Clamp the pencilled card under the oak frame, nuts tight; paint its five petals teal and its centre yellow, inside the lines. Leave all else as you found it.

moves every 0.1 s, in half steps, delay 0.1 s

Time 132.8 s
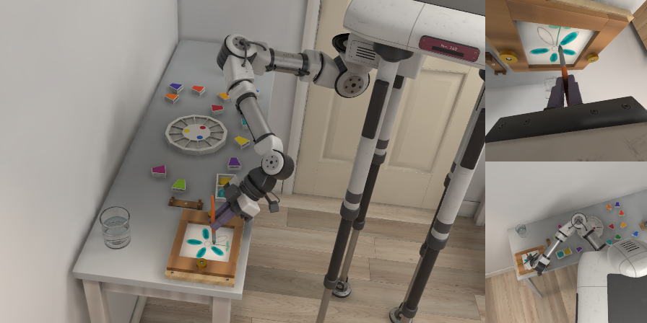C539 R494753493433571479530500405009e505680587

R502508516
R501508508
R507504509
R514500512
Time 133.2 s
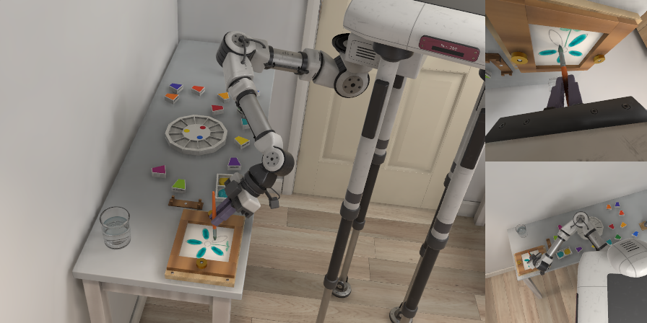C539 R494754497433571478530500405009e505680590

R516502514
R516502512
R517500508
R517500506
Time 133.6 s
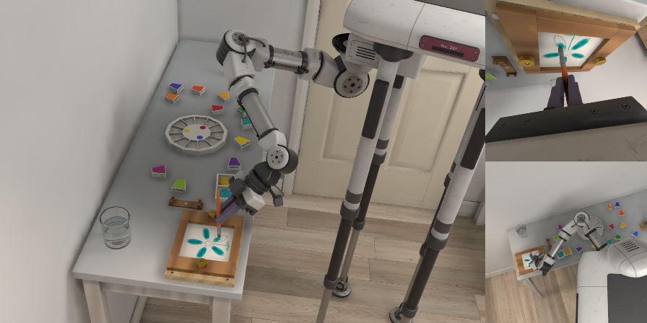C539 R497754500433571478530499405009e505679591

R515502504
R512502502
R504500497
R495502493
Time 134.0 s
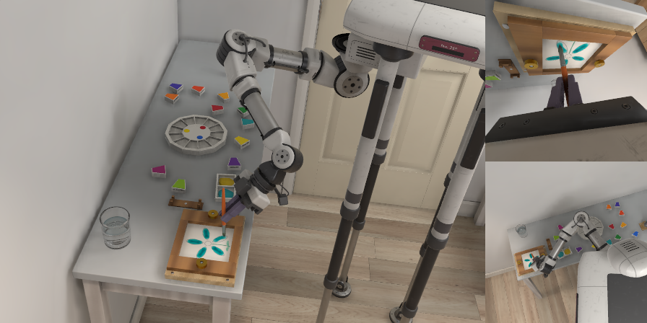C539 R500754501433571478530500405009e505679590

R488502489
R486500490
R485500490
R483502490
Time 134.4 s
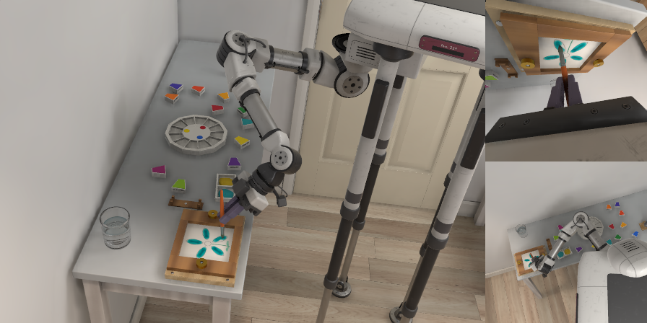C539 R499754499433571479530500405009e505680589

R481502493
R479502495
R485500496
hold
